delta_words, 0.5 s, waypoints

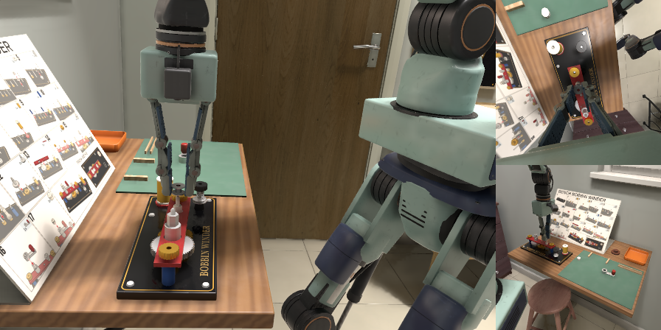R -83 237 549, 0 100 0, 100 0 8, 19. Base. Camera 1137, 3 35 94, 100 -7 0

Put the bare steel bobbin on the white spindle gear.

R down 4 close 5 B500500500
